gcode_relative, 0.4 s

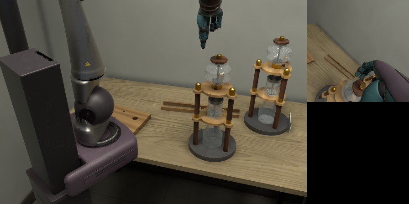R 447 -84 485, 1 0 -100, 79 62 1, 60, tips 15 10 124, 24 84 125, 6 84 125, -10 40 66, -21 39 60. Base. Camera -327 -701 848, 56 64 -52, 74 -68 -3

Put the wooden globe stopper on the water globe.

G91 G1 X-4.7 Y1.4 Z0.7 A0.0 B0.0 C0.0 S59.8
